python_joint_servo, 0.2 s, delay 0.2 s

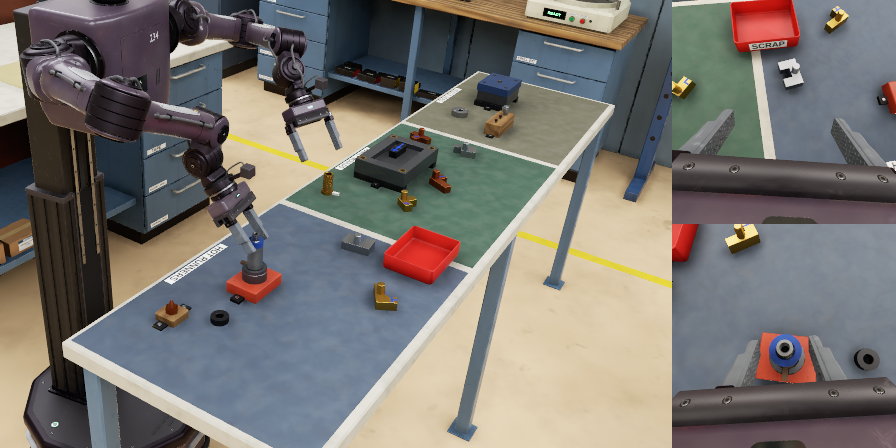R joints 98 34 -119 124 -63 -45 -5, 471 -112 120, 61 0 -79, 1 -100 1, 54. L joints 22 74 -22 130 -63 -23 -78, 478 234 199, 57 -24 -79, -40 -92 0, 110. Torso joints 801. Base. Camera 1049 -1357 964, -27 83 -50, 93 35 8
right.servo_j([1.716, 0.587, -2.076, 2.156, -1.094, -0.785, -0.096])
right.gripper.move(0.054)
left.servo_j([0.387, 1.285, -0.378, 2.276, -1.100, -0.410, -1.353])
left.gripper.move(0.110)
torso.move(0.801)
base.move(0.000, 0.000, 0.000)

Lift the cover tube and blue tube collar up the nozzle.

right.servo_j([1.670, 0.588, -2.112, 2.090, -0.982, -0.812, -0.204])
left.servo_j([0.385, 1.287, -0.377, 2.276, -1.098, -0.409, -1.354])
